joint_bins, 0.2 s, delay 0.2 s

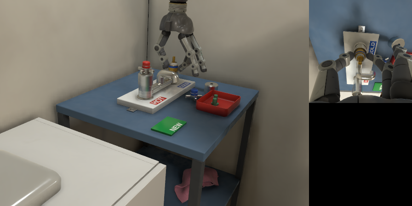R joints -19 54 -43 87 24 66 115, 675 -96 87, 0 0 -100, -98 -20 0, 35, tips 0 -31 176, 30 99 175, 0 27 178, -30 95 176. Torso joints 789. Base. Camera 51 741 369, 59 -71 -38, -75 -66 4

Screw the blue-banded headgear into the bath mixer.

141 122 149 127 110 120 59 64 128 128 128 128 133 124 128 128 128 128 134 124 128 128 128 128
